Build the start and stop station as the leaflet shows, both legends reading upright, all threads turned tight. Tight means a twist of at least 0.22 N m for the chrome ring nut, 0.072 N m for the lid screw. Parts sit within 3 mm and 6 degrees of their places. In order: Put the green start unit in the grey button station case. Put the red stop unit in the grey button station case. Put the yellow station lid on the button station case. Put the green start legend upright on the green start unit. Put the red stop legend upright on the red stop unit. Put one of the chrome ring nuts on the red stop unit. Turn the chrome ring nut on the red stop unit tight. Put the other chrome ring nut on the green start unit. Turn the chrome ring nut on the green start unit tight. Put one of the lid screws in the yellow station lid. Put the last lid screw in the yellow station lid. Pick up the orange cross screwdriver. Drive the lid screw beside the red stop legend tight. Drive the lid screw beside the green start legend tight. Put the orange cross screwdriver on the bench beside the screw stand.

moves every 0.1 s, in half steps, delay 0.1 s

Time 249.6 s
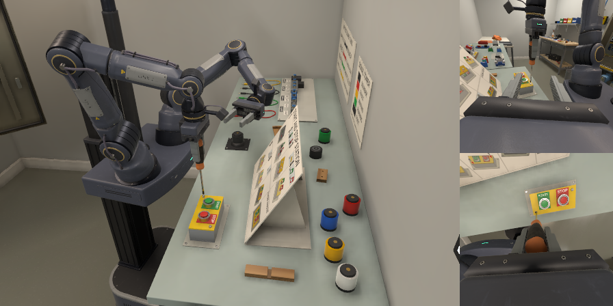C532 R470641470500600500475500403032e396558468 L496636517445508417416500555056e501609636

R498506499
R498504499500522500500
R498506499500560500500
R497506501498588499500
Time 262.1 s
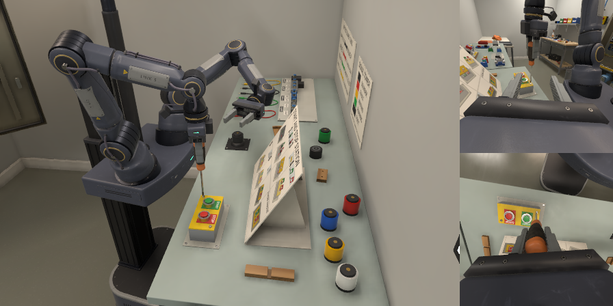C532 R471641470499600500483500599032e397558468 L496636517445508417416500555056e501609636

R497498503500390500500
R497498503500388500500
R495498502501392498500
R496498500501392498500
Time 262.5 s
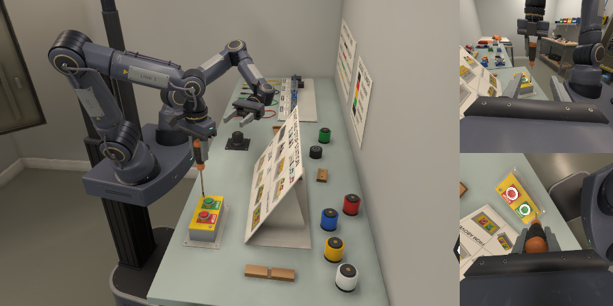C532 R471641471500600499418500557032e397558468 L496636517445508417416500555056e501609636

R496498500500392500500
R496498500500398500500
R497498501500434500500
R499498502500474500500
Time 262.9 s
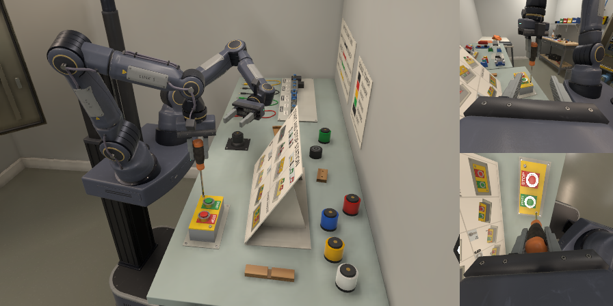C532 R471642471500600500401500485032e396558468 L496636517445508417416500555056e501609636

hold
hold
R498500499
R496506498
